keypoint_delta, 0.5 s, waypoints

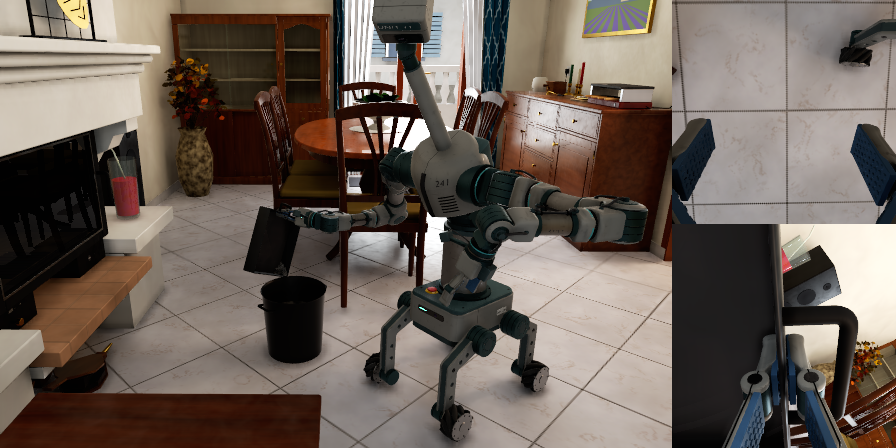R -220 593 1969, -90 -5 44, 23 -90 37, 3. L 293 548 1126, -24 93 28, 74 -1 67, 96. Base. Camera 1194, 0 31 95, 100 0 0

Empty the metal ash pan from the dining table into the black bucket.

R575552460516409501525420493 L500500500 B500500500
